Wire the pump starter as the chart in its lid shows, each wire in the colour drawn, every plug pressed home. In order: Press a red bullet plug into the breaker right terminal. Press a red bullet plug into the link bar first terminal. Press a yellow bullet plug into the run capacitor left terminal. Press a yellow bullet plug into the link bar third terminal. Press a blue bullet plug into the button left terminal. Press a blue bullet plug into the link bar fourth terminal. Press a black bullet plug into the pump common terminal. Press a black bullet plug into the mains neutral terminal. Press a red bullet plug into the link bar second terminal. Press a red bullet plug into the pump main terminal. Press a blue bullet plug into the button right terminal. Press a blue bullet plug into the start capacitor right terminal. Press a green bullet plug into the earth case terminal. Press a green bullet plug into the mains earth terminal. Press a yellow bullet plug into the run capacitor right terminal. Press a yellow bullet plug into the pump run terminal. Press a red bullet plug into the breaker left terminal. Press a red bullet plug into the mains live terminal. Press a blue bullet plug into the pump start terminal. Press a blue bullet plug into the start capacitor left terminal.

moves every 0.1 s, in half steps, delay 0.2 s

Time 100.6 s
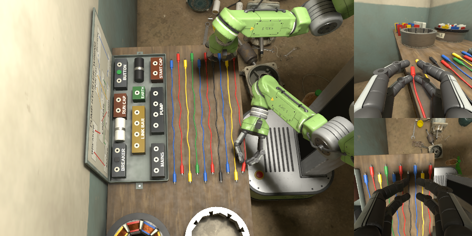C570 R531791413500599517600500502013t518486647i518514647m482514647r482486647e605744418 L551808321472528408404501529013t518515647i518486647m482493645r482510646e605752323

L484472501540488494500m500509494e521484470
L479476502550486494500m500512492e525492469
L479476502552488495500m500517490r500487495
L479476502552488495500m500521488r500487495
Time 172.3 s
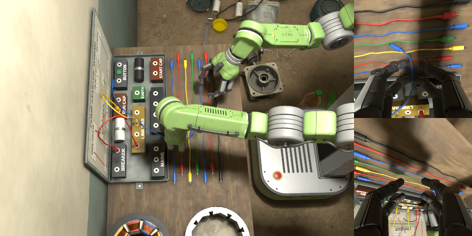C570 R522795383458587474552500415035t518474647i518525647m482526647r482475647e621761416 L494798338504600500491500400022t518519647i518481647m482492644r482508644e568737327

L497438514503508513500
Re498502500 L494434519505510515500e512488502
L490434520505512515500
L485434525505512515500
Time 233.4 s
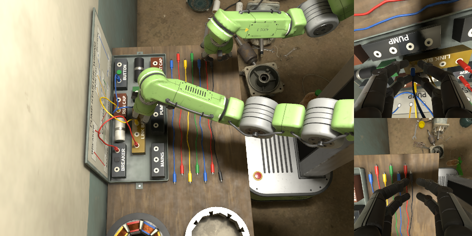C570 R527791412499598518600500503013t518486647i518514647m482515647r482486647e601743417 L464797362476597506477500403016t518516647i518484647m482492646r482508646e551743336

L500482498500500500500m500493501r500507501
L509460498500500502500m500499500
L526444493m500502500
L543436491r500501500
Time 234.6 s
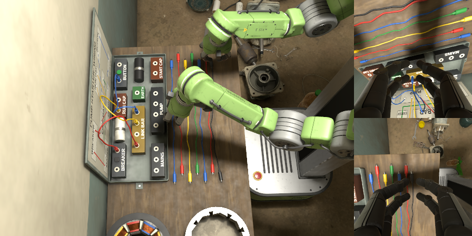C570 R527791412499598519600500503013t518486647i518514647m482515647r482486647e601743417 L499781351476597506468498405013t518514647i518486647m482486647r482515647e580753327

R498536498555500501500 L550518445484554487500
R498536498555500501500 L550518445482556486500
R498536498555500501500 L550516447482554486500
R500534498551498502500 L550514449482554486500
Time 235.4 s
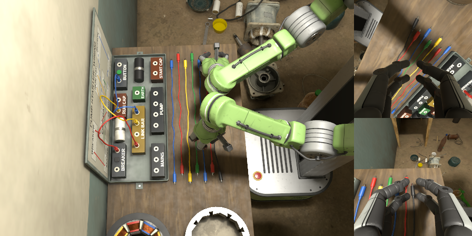C570 R526802413498571571600499503013t518486647i518514647m482515647r482486647e591746410 L520787329495600495411494456013t518514647i518486647m482486647r482515647e596748320

L546516455484554488500
L542514458486550489500
L526508475489530492500
hold
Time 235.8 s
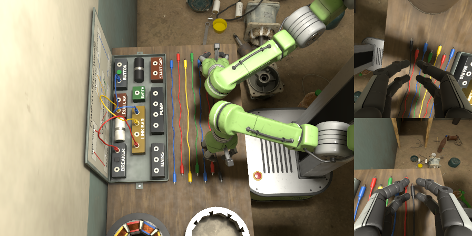C570 R526802413498571571600499503013t518486647i518514647m482515647r482486647e591746410 L530791319500599485400499493013t518514647i518486647m482486647r482515647e604745319

L502500500498502500500
L502498502500500500500
hold
hold
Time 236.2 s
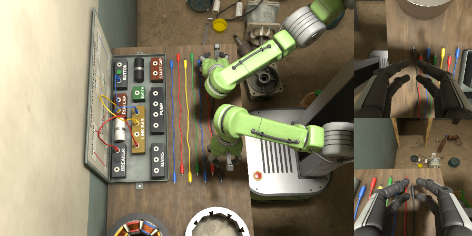C570 R526802413498571571600499503013t518486647i518514647m482515647r482486647e591746410 L531791318500598483400500498013t518514647i518486647m482486647r482515647e605745319

R502514502500496502500 L502500500
R502530502500490502500
R502534502502492500500
R502526498506496501500
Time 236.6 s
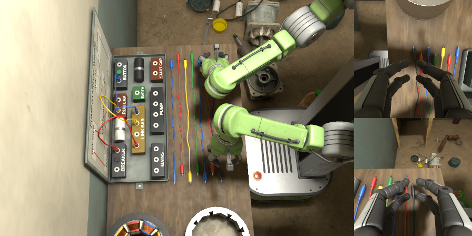C570 R526804413496571570600500505013t518486647i518514647m482515647r482486647e592748410 L531791318501598483400500498013t518514647i518486647m482486647r482515647e605745319

R513516497512492502500
R525506497520486504500
R531500496525484505500
R530500494531486507500
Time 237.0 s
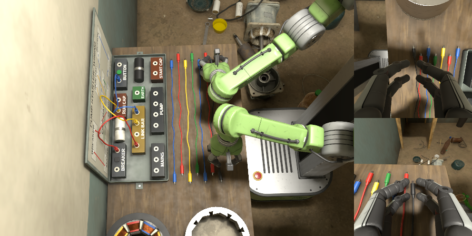C570 R528809413490565576599500513013t518486647i518514647m482515647r482485647e594750410 L530791318501598483400500498013t518514647i518486647m482486647r482515647e605745319

R520504494536490505500 L502498500
R509506494538494506500
R504508493538496506500e484504478 Le502486498
R500508492534498505500
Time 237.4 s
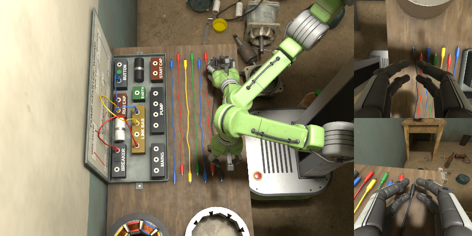C570 R532809412482547587598500520013t518486647i518514647m482515647r482485647e593751407 L531791318501598483400500498013t518514647i518486647m482486647r482515647e605745319

R499506496522500503500
hold
R502502502500500500500m500499500
hold
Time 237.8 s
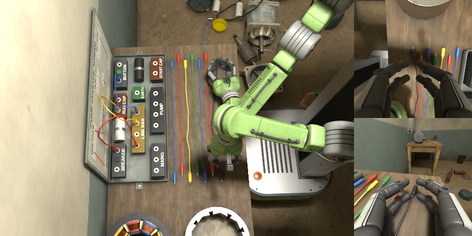C570 R531809411479527594598499522013t518486647i518514647m482515647r482487646e588752401 L531791318501598483400500498013t518514647i518486647m482486647r482515647e605743318

Rm500491499r500509498
Rm500482494r500516495
Rm500484494
Rm498490496r499508497
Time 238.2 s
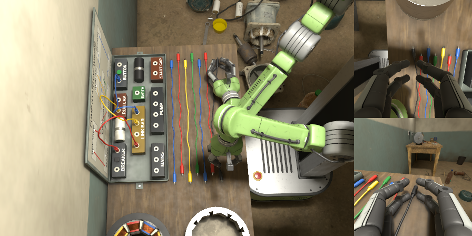C570 R531809411479527594598499522013t518486647i518514647m482511647r482492645e589752401 L531791318501598483400500498013t518514647i518486647m482486647r482515647e605743318

Rm498490496r499508497
Rm497490496r499508497
Rm497491496r499508497
Rm496491496r499507497
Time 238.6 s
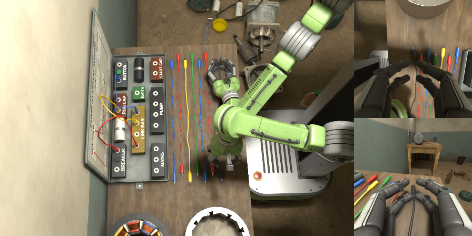C570 R531809411479527594598499522013t518486647i518514647m482511647r482493646e589752401 L531791318501598483400500498013t518514647i518486647m482486647r482515647e605743318

Rm496492497r499507497
Rm496492497r499507497
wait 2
R504486503
R502470502496502499500
R500466500478504497500
R498472500460506496500
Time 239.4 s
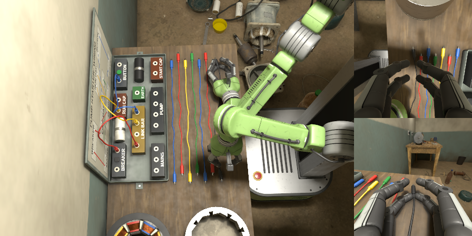C570 R531806411479528594598499522013t518486647i518514647m482511647r482493645e589751402 L530791318501599483400500498013t518514647i518486647m482486647r482515647e605743318

R496474501450508496500
R496476501448510495500
R494478499448508493500
R494478499448508493500 L500502498496500501500
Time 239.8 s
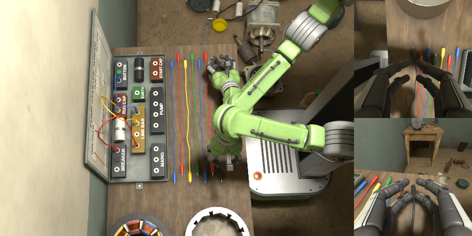C570 R531802411485554583598502517013t518486647i518514647m482511647r482493645e596748410 L531791318501599483400500498013t518514647i518486647m482486647r482515647e605743318

R496480499448508493500 L502514492478500499500
R496480499448508495500 L503526486457500499500
R496482499448508495500 L501532484445500499500
R496482499450508494500 L501534484443500498500
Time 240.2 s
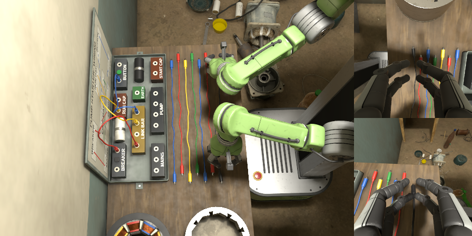C570 R530799410492582557599502511013t518486647i518514647m482511647r482493646e600747415 L531793317501596472400500498013t518514647i518486647m482486647r482515647e604744319

R498484500450508494500 L501536484443500498500
R496486499452508494500 L501536484447500499500
R498492500468506497500 L500520490467502501500
L503506496
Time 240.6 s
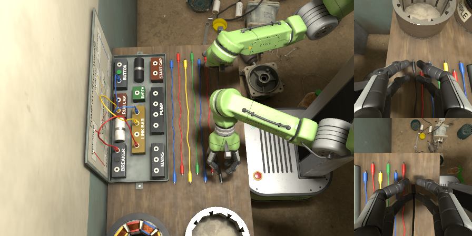C570 R529796409498597523600501504013t518486647i518514647m482511647r482493646e602747417 L531800312502577436400501497013t518514647i518486647m482486647r482515647e599746322

hold
hold
hold
L501516496500492500500
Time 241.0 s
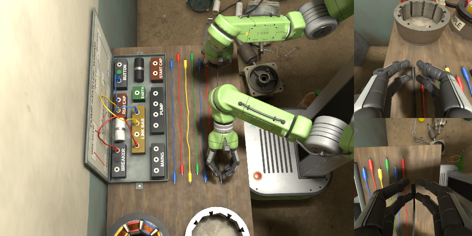C570 R528795408499599514600500502013t518486647i518514647m482511647r482493646e603747417 L531801311501571429400500498013t518514647i518486647m482486647r482515647e598747322

L501532494500488500500
L503534496500490500500
L504528501496498501500
L514516503487512501500
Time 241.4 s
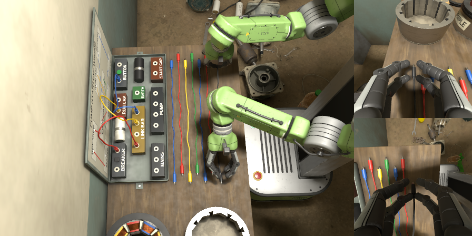C570 R528795408499599514600500502013t518486647i518514647m482511647r482493646e603747417 L531806310505570429400500493013t518514647i518486647m482486647r482515647e596749323

R504498499 L525506505482522500500
L532504505476524499500
L527502506469522502500
L519502508465516503500
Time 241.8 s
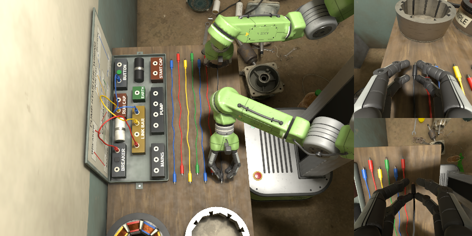C570 R529795408499599514600500502013t518486647i518514647m482511647r482493646e603747417 L534809311497561421400500504013t518514647i518486647m482486647r482514647e600750322

L511504508463510502500
L503508507463504502500
L499510506465502503500
L499506504477500501500
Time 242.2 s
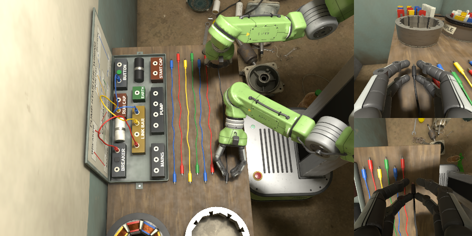C570 R529795408499599514600500502013t518486647i518514647m482511647r482493646e603747417 L537809312488538408401500513013t518514647i518486647m482486647r482514647e597751326

L500504500492500500500
Lm500501499r500502500
hold
Lm500509499r500489497
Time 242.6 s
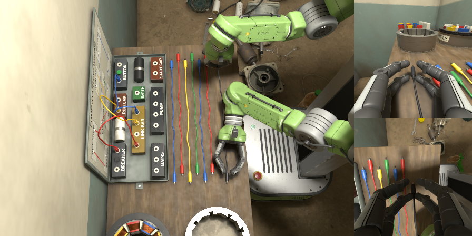C570 R529795408499599514600500502013t518486647i518514647m482511647r482493646e603747417 L536809313488527405401501513013t518514647i518486647m482485647r482513646e593752329

Lm500518494r500484495
Lm500516495
Lm499512496r499493498
Lm498511496r499493497
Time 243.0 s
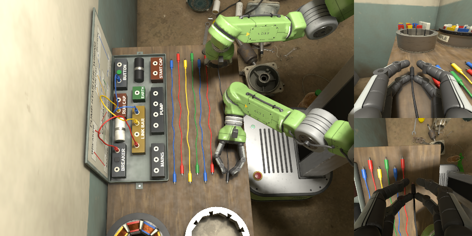C570 R529795408499599514600500502013t518486647i518514647m482511647r482493646e603747417 L536809313488527405401501513013t518514647i518486647m482489647r482507645e593752329

Lm497510496r499493497
Lm497509496r499493497
Lm497509496r499493497
Lm496508497r499494498
Lm496508497r499494498
Lm496507497r499494498
Lm495506498r499494498
Lm495506498r499495498
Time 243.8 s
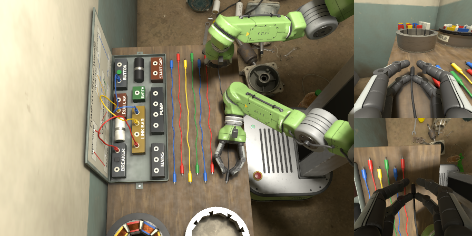C570 R529795408499599514600500502013t518486647i518514647m482511647r482493646e603747417 L536809313487528405401501513013t518514647i518486647m482488647r482506645e593752329

L502500498m495506498r499495498
L502488498m494505498r499496499
L500472498504496503500m494506498r500495498
L492460498516486513500m494507497r500494498
L484456497528472524500m494507497r500493498
L480456496533466527500m493507497r500492498
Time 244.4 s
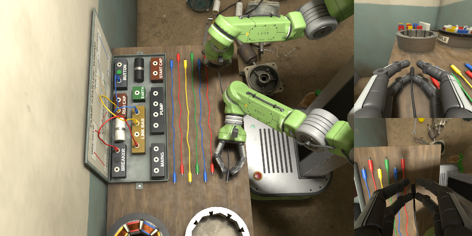C570 R528795408499599514600500502013t518486647i518514647m482511647r482493646e603747417 L536806313489530405401499511013t518514647i518486647m482488647r482507646e594750328

R499496496498504500500 L480458498535464530500m493507497
R486486477493520503500 L480458498537464530500m493508497r501493497
R475476456490538508500 L482458498535464530500
R469470444488550510500 L480460498535464530500
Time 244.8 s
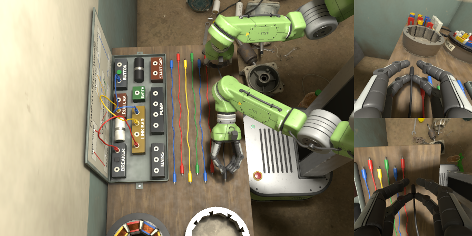C570 R528795407500599513600500499013t518486647i518514647m482511647r482493646e601747417 L532797313503551414404479484013t518514647i518486647m482487647r482505646e593746326

R467468442485552511500 L478464499535464530500e494478491
R468470440483552511500 L473470501534464532500e491484492
R466472440483552511500e470492488 L467476503534464532500e487492493
R465476435486550509500e467488483 L462482504535466530500e485500493
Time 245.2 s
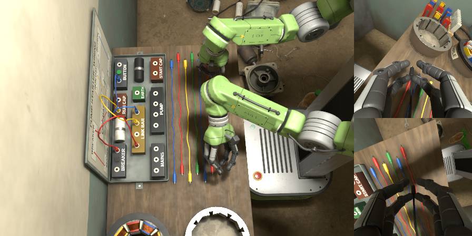C570 R520788394495600504592506460013t518486647i518514647m482511647r482493646e593748414 L526789313509575435420466450013t518514647i518486647m482487647r482505646e592742324

R459478430485550511500e480490490 L458480505537466530500e483504492
R458486426485552511500 L458486504537466530500
R456484425485552511500 L458484505535466530500
R454486425485550511500 L460486508535464530500
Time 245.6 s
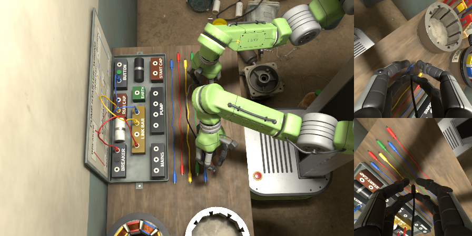C570 R511784379488599497570507429013t518486647i518514647m482511647r482493646e586746410 L518786315505591459444468423013t518514647i518486647m482487647r482505646e588743323

R454488425483550511500 L460486508534464532500
R450490428486546509500 L458486507536466532500
R440498434488540510500 L457486509536466532500
R425512447492526507500 L457486509537464530500
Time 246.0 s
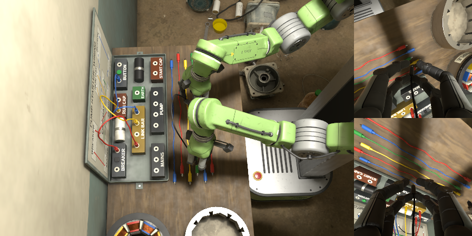C570 R502782365480598493544503410013t518486647i518514647m482511647r482493646e577748403 L509784317493598480469479407013t518514647i518486647m482487647r482505646e586749320

R416526460495512503500 L461488510533468527500
R422536473 L476492507521480519500
R442540484 L493496505509492508500
R468532495497500504500
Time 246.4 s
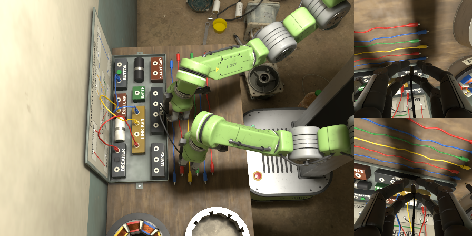C570 R486786354476597493529500404013t518486647i518514647m482511647r482493646e564746395 L500782319476597500494499400013t518514647i518486647m482487647r482505646e585755319

R487520501
R497510504
hold
hold
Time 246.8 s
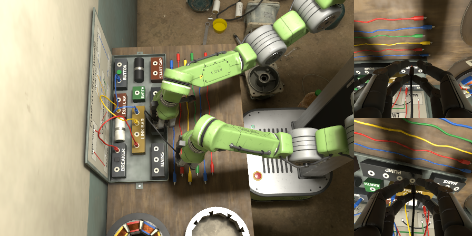C570 R479792353476597492528499404013t518486647i518514647m482511647r482493646e561746394 L499782319474597502496501400013t518514647i518486647m482487647r482505646e585756318

L500500500
hold
hold
R504498503
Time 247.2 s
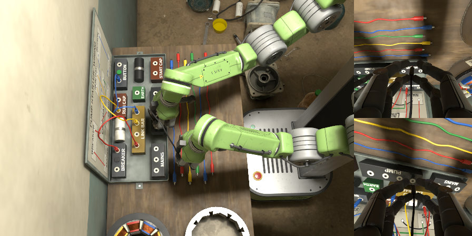C570 R479792353475597492529499404013t518486647i518514647m482511647r482493646e562746394 L499782319474597502496501400013t518514647i518486647m482487647r482505646e585756318

R503498505 L502498502
hold
hold
hold
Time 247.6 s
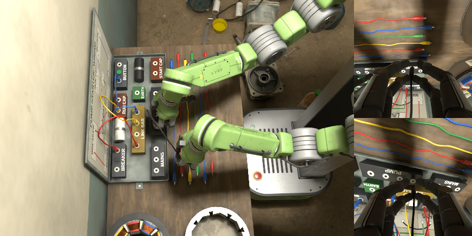C570 R479792353475597492529499404013t518486647i518514647m482511647r482493646e562746394 L499782319474597502496500400013t518514647i518486647m482487647r482505646e585756318

R502506500
R504512503498500500500
R504514503
R504512503
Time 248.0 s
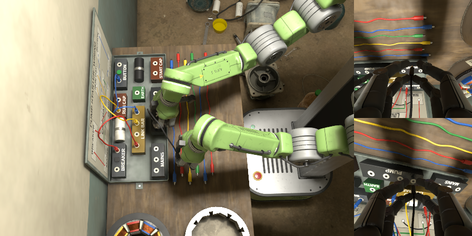C570 R479794353475597492529499404013t518486647i518514647m482511647r482493646e562747395 L499782319474597502496500400013t518514647i518486647m482487647r482505646e585756318

R502512500
R502512500
R504514503
R507516506
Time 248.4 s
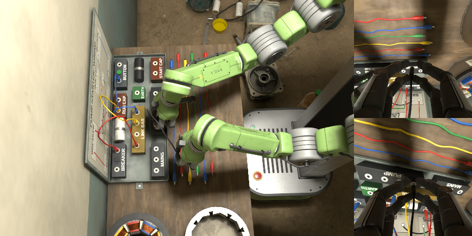C570 R479796353475596491529498404013t518486647i518514647m482511647r482493645e562747395 L499782319474597501496500400013t518514647i518486647m482487647r482505646e585756318

hold
R505514503
R504512503
hold
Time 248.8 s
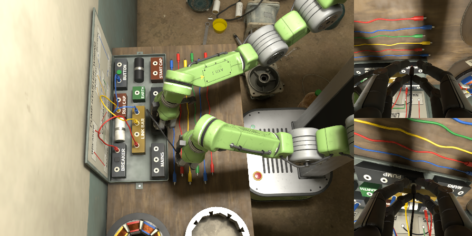C570 R480796354474596491529498404013t518486647i518514647m482510646r482493645e563748395 L499782319474597501496500400013t518514647i518486647m482487647r482505646e585756318

hold
R507520504
R509530504
R509536504
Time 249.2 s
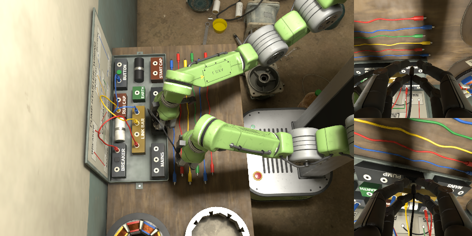C570 R479797353474596491529498404013t518486647i518514647m482510646r482493645e563748395 L499782319474597502496500400013t518514647i518486647m482487647r482505646e585756318

R511540506
R509534506
hold
hold
